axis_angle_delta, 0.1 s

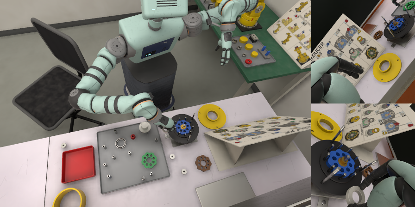R 597 -173 129, 0 0 -100, 71 70 0, 16, tips 13 19 104, 13 58 105, 5 37 57. L 419 209 241, 0 0 -100, -94 33 0, 81, tips 13 10 103, 18 -89 104, 3 -90 105. Base. Camera 827 -344 832, -45 23 -86, 45 90 1

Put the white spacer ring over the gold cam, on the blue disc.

right position: 0.6 4.0 2.9; rotation: 0.07 -0.01 1.00 1.0; gripper: 0.1; thumb: 0.1 1.1 -0.2; index: 0.1 -1.0 -0.2; middle: 0.0 0.0 -0.2
left position: 0.0 0.0 0.0; rotation: -0.86 -0.38 -0.33 0.1
base: 0.0 0.0 0.0
